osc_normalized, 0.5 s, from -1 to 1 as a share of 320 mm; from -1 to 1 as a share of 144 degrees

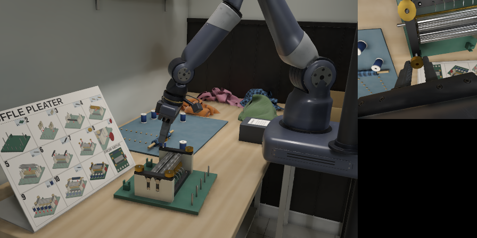R 467 227 125, 23 6 -97, -24 97 0, 26. Base. Camera 5 1119 510, 40 -87 -31, -91 -42 2

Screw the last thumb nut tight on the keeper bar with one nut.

[0.001, -0.001, -0.038, 0.002, -0.001, 0.000, 0.98, 0.000, 0.000, 0.000]
